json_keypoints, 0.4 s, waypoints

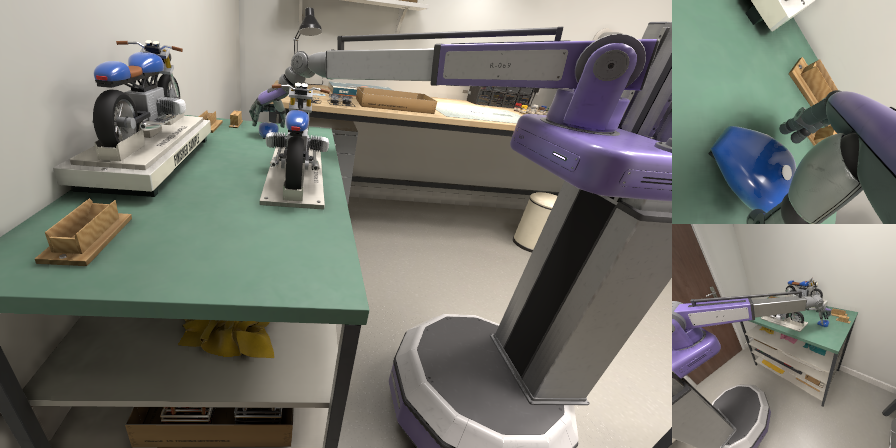R 807 -452 904, 1 -26 -97, 100 4 -1, 79, tips 15 0 122, 24 94 122, 6 95 123, -9 31 78, -18 32 70. Base. Camera 681 779 1201, -11 -87 -48, -99 6 11
{"arm": {"points": [806.5, -421.1, 1020.2, 757.6, -454.2, 904.5, 857.0, -449.7, 904.0], "thumb": [15.1, 0.2, 121.8], "index": [24.0, 94.4, 121.8], "middle": [6.1, 95.0, 122.9], "ring": [-8.7, 31.2, 78.1], "little": [-18.4, 32.0, 69.9]}, "base": [0.0, 0.0, 0.000]}

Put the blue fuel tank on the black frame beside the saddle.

{"arm": {"points": [806.8, -425.9, 997.0, 762.8, -458.7, 881.2, 852.5, -454.6, 880.8], "thumb": [15.1, 5.2, 121.8], "index": [24.0, 89.4, 122.8], "middle": [6.1, 90.0, 122.9], "ring": [-8.9, 31.2, 77.1], "little": [-18.1, 32.2, 70.3]}, "base": [0.0, 0.2, 0.000]}
